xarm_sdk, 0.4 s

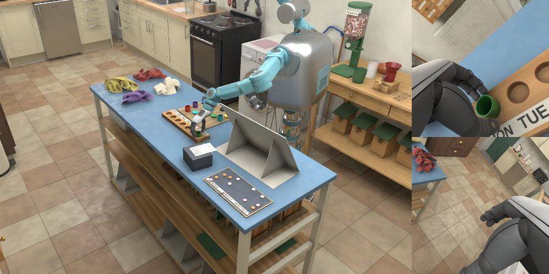R 489 -230 487, 0 0 -100, 100 0 0, 96, tips 15 -12 123, 21 106 124, 4 106 125. L 249 684 47, 0 0 -100, -17 -99 0, 42, tips 15 -18 124, 24 -76 125, 6 -76 125. Base. Camera -790 1971 1090, 51 -66 -55, -79 -61 0
right.set_servo_cartesian([488.9, -230.5, 487.4, -179.9, -0.1, 90.0])
right.set_gripper_position(850)
right.move_thumb(15.0, -12.0, 123.1)
right.move_index(21.2, 105.6, 124.3)
right.move_middle(4.0, 106.3, 125.3)
left.set_servo_cartesian([249.0, 683.6, 47.4, 180.0, 0.0, -9.7])
left.set_gripper_position(376)
left.move_thumb(15.4, -18.1, 124.2)
left.move_index(23.7, -75.5, 125.2)
left.move_middle(6.2, -75.6, 125.2)
base.move(0.0, 0.0, 0.0)

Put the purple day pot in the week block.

right.set_servo_cartesian([488.8, -230.6, 487.4, -179.9, -0.1, 90.0])
left.set_servo_cartesian([281.8, 646.7, 97.3, 180.1, -0.1, -14.4])
left.set_gripper_position(377)
left.move_thumb(15.5, -18.1, 124.2)
left.move_index(23.6, -75.7, 125.2)
left.move_middle(6.2, -75.9, 125.2)
